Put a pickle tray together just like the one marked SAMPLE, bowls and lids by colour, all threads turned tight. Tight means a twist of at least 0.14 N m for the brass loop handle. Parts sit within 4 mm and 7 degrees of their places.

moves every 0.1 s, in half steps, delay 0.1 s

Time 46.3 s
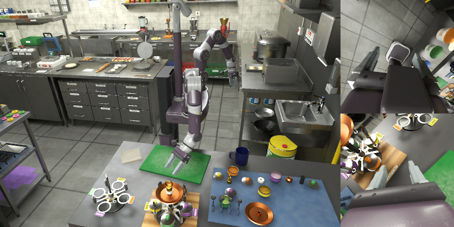C530 R496730492443568454438500578059e529623534 L620706707515598485511483402094e574597692

R612506510500460500500e559504522
R608508512499460498500e554504521
R605508508501462498500
R605508508502462499500
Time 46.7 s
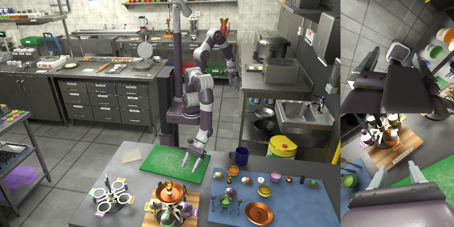C530 R520732495458568440418500558059e542623538 L621706707515598485511483402094e574598692

R604508506499460498500
R606508506499460498500
R607508508501460498500
R609508509502460499500
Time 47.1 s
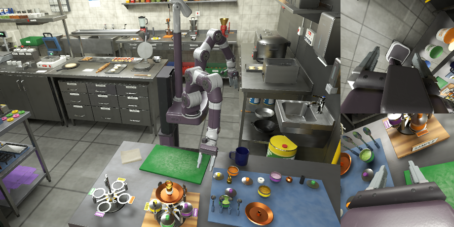C530 R542733496476568431405500533059e552625543 L621706707515598485511483402094e574598692

R612508506500460500500
R614508506499460498500
R617510507501462498500
R619510508501464498500
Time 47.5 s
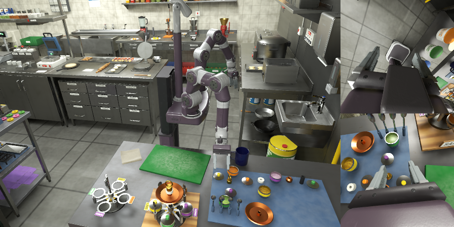C530 R566735497496568427400500505059e562628547 L621706707515598485511483402094e574598692

R621508508499464498500
R621508506499466498500
R621508506502468499500
R618508504502470499500
